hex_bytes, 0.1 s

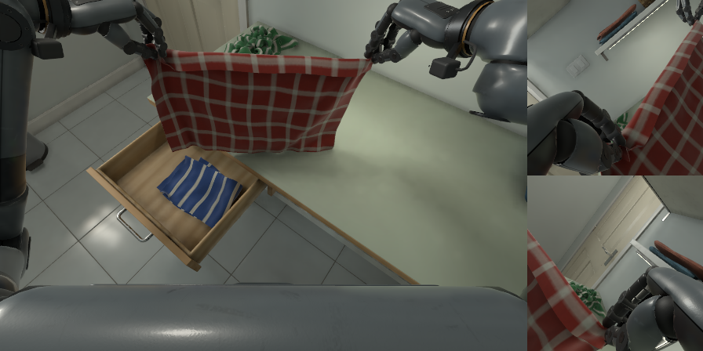R 211 276 419, -18 90 39, -38 -43 82, 0, tips 16 42 122, 24 54 126, 6 53 124, -13 48 121. L -208 277 417, 22 94 25, -61 33 -72, 0, tips 15 -51 121, 25 -62 125, 6 -66 124, -14 -59 121. Base. Head 0 60. Camera 1371, 0 87 49, 100 0 0

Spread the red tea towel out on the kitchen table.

7FB7FD7FF800800800FFF8008008008008008008008008008008008008067FA803800800800FFF8008008008008008008008008008008008007CD801785800800
